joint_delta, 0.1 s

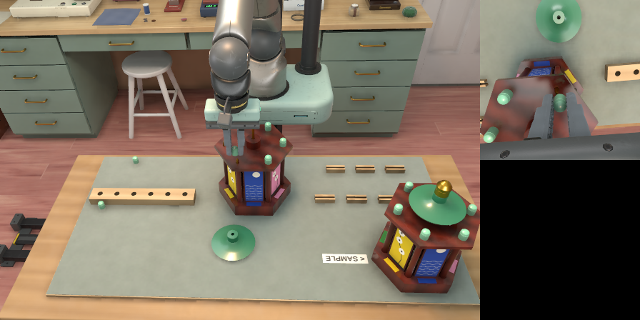R joints 11 15 5 109 -2 56 -6, 489 -61 212, 0 -1 -100, 0 -100 1, 15. Torso joints 519. Camera 1188 8 820, -74 -6 -67, -5 100 -4

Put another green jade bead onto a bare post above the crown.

R496504502500501495505485
